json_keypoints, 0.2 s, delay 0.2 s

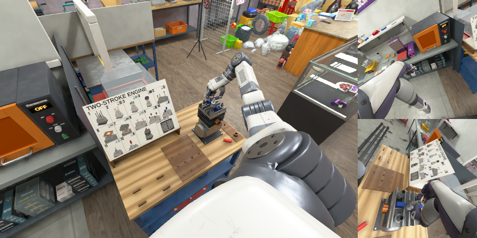R 450 -642 273, 0 0 -100, 58 81 0, 4, tips 18 33 107, 18 61 108, 6 43 74, -10 40 66, -22 39 59. L 395 466 514, 0 -17 -98, -100 -1 0, 96, tips 15 12 123, 21 -106 124, 4 -106 125, -13 -107 122, -28 -104 102. Base. Head -44 47. Camera 107 -56 824, 49 -48 -73, -70 -72 0
{"right": {"points": [450.5, -641.6, 392.7, 443.6, -651.0, 272.7, 457.3, -632.0, 272.8], "thumb": [17.7, 33.3, 106.8], "index": [18.0, 60.6, 108.1], "middle": [6.5, 43.0, 73.6], "ring": [-9.8, 39.8, 66.3], "little": [-21.6, 39.4, 59.3]}, "left": {"points": [395.0, 487.0, 632.5, 337.2, 465.9, 514.3, 453.2, 466.6, 514.4], "thumb": [15.0, 12.0, 123.1], "index": [21.1, -105.6, 124.2], "middle": [4.0, -106.2, 125.3], "ring": [-12.6, -106.9, 121.5], "little": [-28.2, -104.4, 102.2]}, "base": [0.0, 0.0, 0.000], "head": [-0.770, 0.819]}

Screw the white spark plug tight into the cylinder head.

{"right": {"points": [450.0, -641.9, 392.5, 442.6, -648.6, 272.5, 457.4, -634.9, 272.5], "thumb": [18.1, 35.0, 105.1], "index": [19.5, 53.0, 106.7], "middle": [6.5, 43.2, 73.2], "ring": [-9.9, 39.9, 66.4], "little": [-20.9, 38.9, 59.5]}, "left": {"points": [394.8, 487.2, 632.4, 337.1, 466.1, 514.2, 453.0, 466.8, 514.3]}, "base": [0.0, -0.1, 0.000]}
